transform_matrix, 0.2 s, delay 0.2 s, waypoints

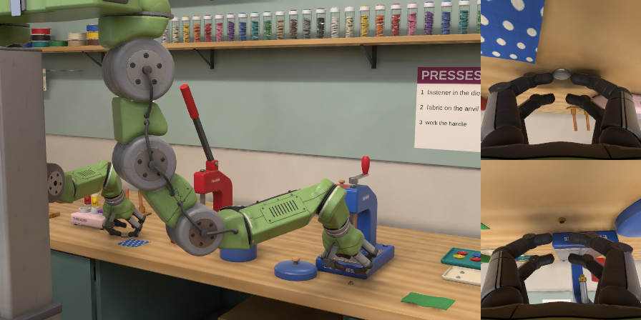R 591 -429 44, 64 -2 -77, 4 100 0, 21, tips 18 -19 131, 18 19 131, -18 19 131, -18 -19 131. L 627 341 10, 53 18 -83, -32 95 0, 23, tips 18 21 130, 18 -18 130, -18 -17 131, -18 16 131. Camera -763 -949 511, 84 52 -14, 53 -85 0
right matrix: -0.768 0.036 0.640 0.591 0.030 0.999 -0.020 -0.429 -0.640 0.004 -0.768 0.044; gripper: 0.021; thumb: 0.018 -0.019 0.131; index: 0.018 0.019 0.131; middle: -0.018 0.019 0.131; ring: -0.018 -0.019 0.131
left matrix: -0.785 -0.321 0.531 0.627 -0.265 0.947 0.180 0.341 -0.560 0.000 -0.828 0.010; gripper: 0.023; thumb: 0.018 0.021 0.130; index: 0.018 -0.018 0.130; middle: -0.018 -0.017 0.131; ring: -0.018 0.016 0.131

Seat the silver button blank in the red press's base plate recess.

right matrix: -0.768 0.045 0.639 0.591 0.041 0.999 -0.021 -0.429 -0.639 0.010 -0.769 0.044; gripper: 0.022
left matrix: -0.783 -0.326 0.530 0.627 -0.274 0.945 0.177 0.341 -0.558 -0.006 -0.830 0.012; gripper: 0.006; thumb: 0.018 0.016 0.129; index: 0.018 -0.011 0.128; middle: -0.018 -0.013 0.128; ring: -0.018 0.011 0.128
